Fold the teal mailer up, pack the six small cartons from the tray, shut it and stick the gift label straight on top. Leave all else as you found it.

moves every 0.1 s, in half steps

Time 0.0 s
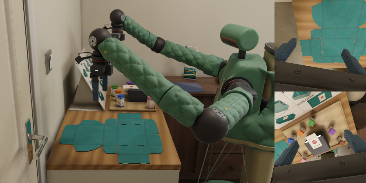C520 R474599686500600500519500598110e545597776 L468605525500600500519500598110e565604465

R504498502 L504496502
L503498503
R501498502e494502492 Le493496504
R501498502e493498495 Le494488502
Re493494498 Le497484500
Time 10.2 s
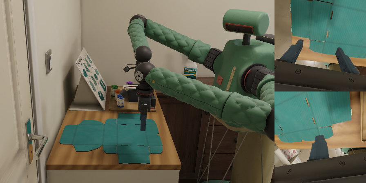C520 R512633596501595468501532595000e508557737 L511634521499600504501496600080e614592447

R541534405487496500500e462520409 L545526501502496499500
R542534401487494500500 L547528500500494500500
R539532407488494502500 L546526498500494500500
R535526423490496501500e474524420 L545526501503496500500e533510493
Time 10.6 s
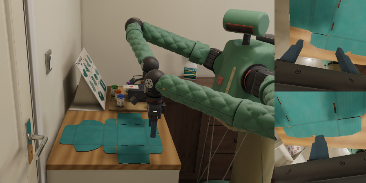C520 R521642572502592460497540592000e501560717 L522641520500600505497495600080e622595444

R524520445493496501500e482520442 L543524501503496500500
R514508473496498501500e488518468 L527512501
R505500493e494512487
hold
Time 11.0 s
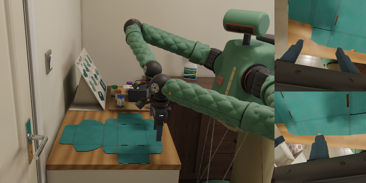C520 R524644567502591458496542591000e500561710 L526644520499600505495494600080e628596443

hold
hold
hold
R503496503 L504496502
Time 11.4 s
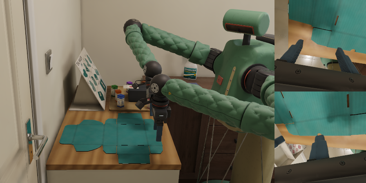C520 R524644566502591458496542591000e500561710 L526644520499600506495494600080e628596442

R504494505 L503494503
L503494503
hold
hold
hold
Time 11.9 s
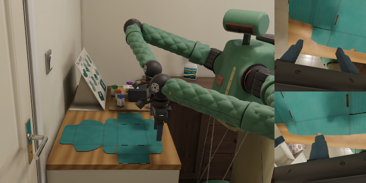C520 R524644567502591458496542591000e500561710 L526644520499600506495494600080e628595442

R498518501 L498518504
R497538503 L496540508
R495548504 L495550507
R494548502e488534489 L495548507
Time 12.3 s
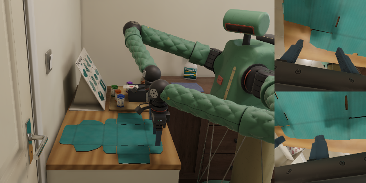C520 R523651567502591458496542591000e498565709 L525651521500600506495494600080e627598443

R497546503e490530488 L496546508
R497544503e490532488 L496540508500498500500
R500534503e491528489 L500526506
R501524502e494520490
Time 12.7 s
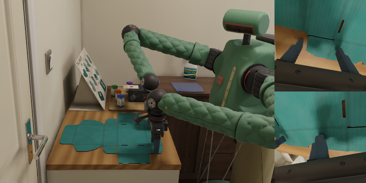C520 R522660567502591458496542591000e497570707 L525660522500600506494494600080e625601443

R503518503
R503520503
R503520503
hold
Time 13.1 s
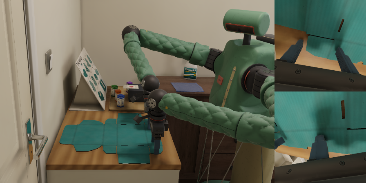C520 R522662567502590457495543590000e497571707 L525660522500600506494494600080e625601443

L498498501
hold
hold
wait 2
L501494504
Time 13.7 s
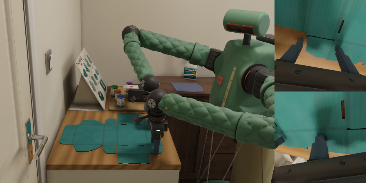C520 R522662567502590457495543590000e497571708 L525660522500600506494494600080e625601443

hold
L500496503
hold
hold
L504506505497500500500
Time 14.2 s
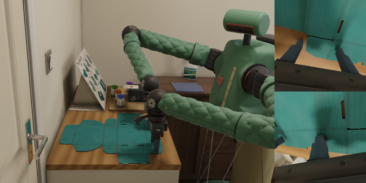C520 R522662567502590457495543590000e497571708 L524660522500600505494495600080e625601443

L505512506
L503508513
L501500517
L500494516
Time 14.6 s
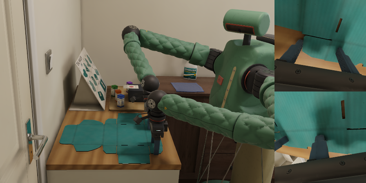C520 R522662567502590457495543590000e497571708 L525662524500600504494496600081e623602443

L501488510503500500500
L501478510511500501500e503496500
Re494512487 L501472510518500500500e513496497
L500464513525500502500
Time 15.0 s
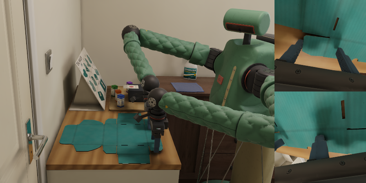C520 R522662567502590457495543590000e497570707 L525658524500599512494488599081e625601443

L500460518531500503500
L499458527528500502500
L499462533523502502500
L499466545520502502500
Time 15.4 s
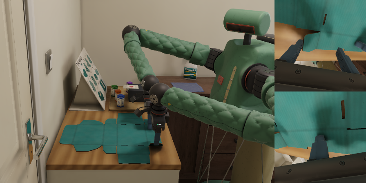C520 R522662567502590457495543590000e497571708 L525649528498596528494472596081e629601442

L497474555517500501500
L497486565
Re496518485 L497502571e459502511
L497520571e458506512
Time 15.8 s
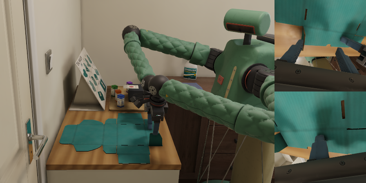C520 R522662567502590457495543590000e497571707 L524644540498595531494469595079e623599444

L497536565e462514511
L498548554
L499544543
L500528531
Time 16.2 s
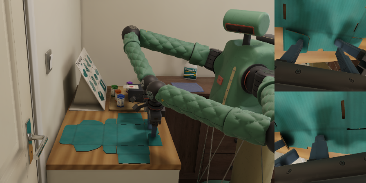C520 R522662567502590457496543590000e497571708 L523653550498594533494467594080e616602446

L502522521
L500516513
L500510506
hold
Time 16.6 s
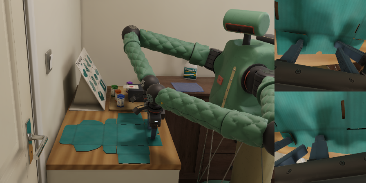C520 R522662567502590457495543590000e497571707 L523656552498594534494466594080e615603446

L501500502
L502484499
L502468493
L503454485
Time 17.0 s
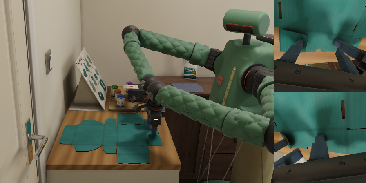C520 R522662567502590457495543590000e497571707 L523652551498594534494466594080e615603446

R501514502 L502448480
R501490502 L502442475497500500500
R498466501 L500442472492500499500e504472499
R484464500e501492504 L485462473492500499500
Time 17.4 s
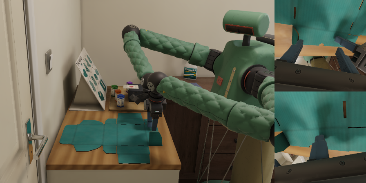C520 R521658567502591458496542591000e497570708 L522641544498595531494469595080e619598445

R467476502e498502504 L467484470492502499500e475492508
R445488500e495514504 L445498460489502499500e462504511
R428496498e495524507 L430506449489500499500e456504516
R419490498e495522507 L421502444487498500500e453496519
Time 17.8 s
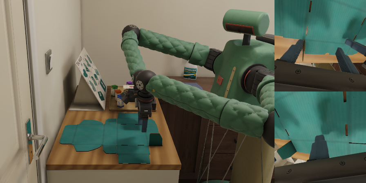C520 R508656566502591458496542591000e497570710 L510641534499597524495476597080e613596447

R421490499e494524502 L422506445484500500500e449498520
R425490501e494524500 L426514453484500500500e444502521
R422490501498498501500e493526495 L425524458484500500500e441504526
R423492499 L426534463484500500500e438508529
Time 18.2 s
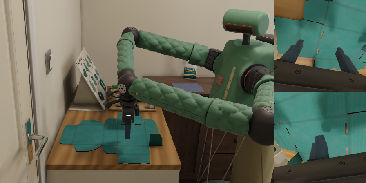C520 R491654565503591458495542590000e497573712 L493645524500599513495487599080e603595451

R425490498 L426542465484500500500e435514531
R438492498 L438538474487500500500e445512528
R453498498 L455530483491500502500
R477522501 L476528494494500502500
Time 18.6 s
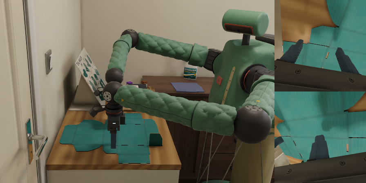C520 R478654564503591458495542590000e496576711 L481653518500600506494494600080e594596456

R494540502 L494528505
R503542503 L502530509
R501528502 L502528509
R501518502 L501516507
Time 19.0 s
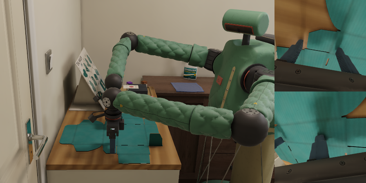C520 R478661565502591458495543590000e495581710 L481660520500600505495495600080e592599456

R503520503 L501504504
R503522503
hold
L498498501
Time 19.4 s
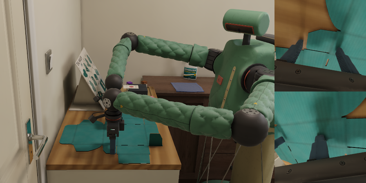C520 R478662565502590457494543590000e495582710 L481660520500600505495495600080e592600456

hold
hold
hold
L498504504
L496512508497500500500
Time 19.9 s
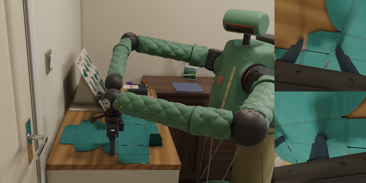C520 R478662565502590457494543590000e495582710 L480662520500600505495495600080e592600457

L499508514
L500498518
L500494516503500500500
L501488510
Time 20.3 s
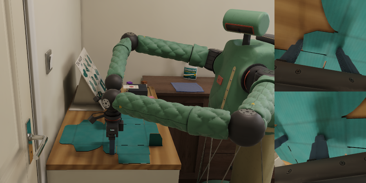C520 R478662565502590457494543590000e495582710 L480662522500600504494496600081e590601457

L501478510510500502500e498498501
Re496512483 L501470510517500501500
L500462513527500501500
L501458517533500501500
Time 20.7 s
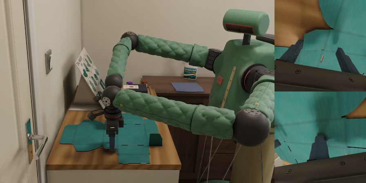C520 R478662565502590457494543590000e495581710 L480655522499598518494482598081e593600456

L499460524528500502500
L499462533523502502500
L499468545518502500500
L497476555514500501500
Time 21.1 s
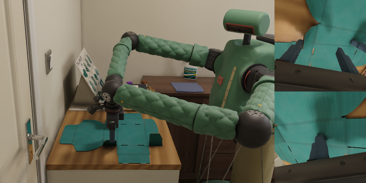C520 R478662565502590457494543590000e495581710 L480647528498595530494470595081e594600455

L497488565
L498502569
L497520571507502499500e466516521
L497536565e469520519
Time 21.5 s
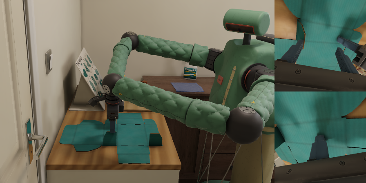C520 R478662565502590456494544590000e495581710 L479645542498595532495468595079e588600459

L499548551e476526515
L498540541
L500528531
L501522520
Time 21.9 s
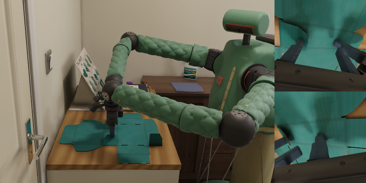C520 R478662565502590457495543590000e495581710 L478654549499594533495466594080e585604461

L503516510
L502512506
hold
L501500502
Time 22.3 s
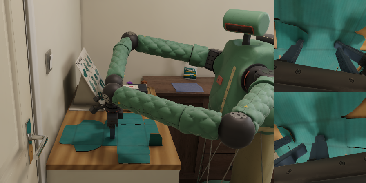C520 R478662565502590457494543590000e495581710 L478656550498594534495466594080e584605461

L502486499
L502468493
L501452486
R501514502e495520488 L502446480e502480499
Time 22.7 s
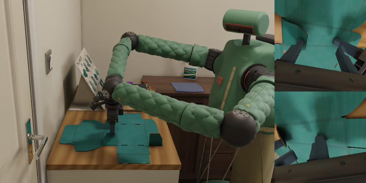C520 R478662565502590457494543590000e495581710 L478649547498594534495466594080e585603460

R501490502e498504491 L502440475497500500500e501472502
R502462506504500499500 L502444472494500500500
R501436523514500501500 L503464482500500500500
R501422541525502502500 L505488493510500502500
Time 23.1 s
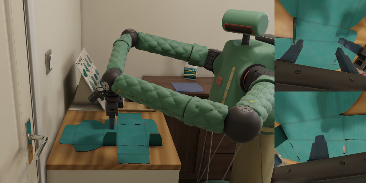C520 R477653568502593464495536593000e496576710 L478641542498594534495466594080e588598459

R501436541525502502500 L504504499515500503500
R500452534521500500500 L502508499516500500500
R498476520
R499492508503500500500 L500502503503500500500
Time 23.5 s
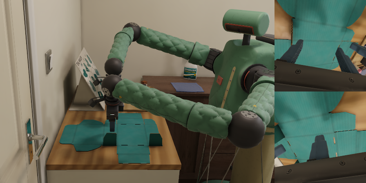C520 R477645573502597475495525597000e498566710 L479642542498591542495458591080e590602457

R501498504
hold
hold
hold
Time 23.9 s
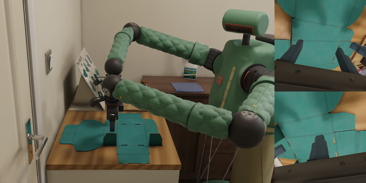C520 R477645573501597475495525597000e498566709 L479642542498591542495458591080e591602457

L503500503
hold
hold
hold
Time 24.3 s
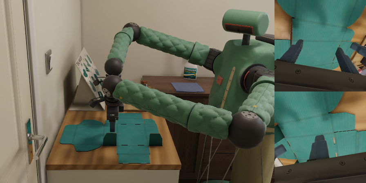C520 R477645573501597475495525597000e498566709 L479643542498591542495458591080e591602457

R501506517506500500540 L503508503500500500460
R500516534513500500540e498502491 L503520500500500500460
R500526550518500500540e499498493 L502532499500500500460
R499530558523500502540e499500493 L502538499500500500460
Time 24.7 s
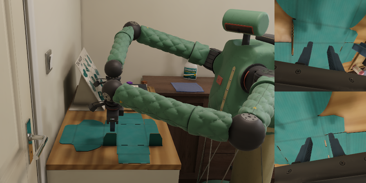C520 R477649581501599486495514599051e499565710 L479648541498591542495458590025e591604457

R498526554520500502540e498506494 L503536500500500500464
R500520540514500501500e497506490 L501530502
R501522520508500501500 L501536502
R501528504 L501548502
